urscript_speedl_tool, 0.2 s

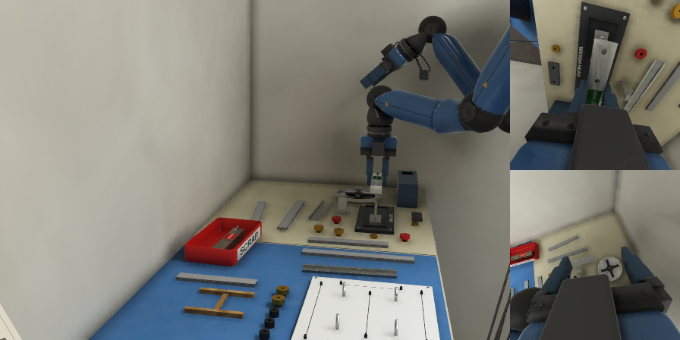R 337 127 1812, -69 66 29, 39 0 92, 94. L 337 386 1648, 0 100 0, -98 0 22, 29. Base. Camera 497, 0 21 98, 100 0 0

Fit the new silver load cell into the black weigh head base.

speedl(in_tool([0.000, 0.000, 0.000, 0.00, 0.00, 0.00]), a=5) # right
rq_move(0) # right
speedl(in_tool([-0.006, -0.006, 0.052, 0.00, 0.00, 0.00]), a=5) # left
rq_move(255) # left
set_base([0.000, 0.000, 0.00])
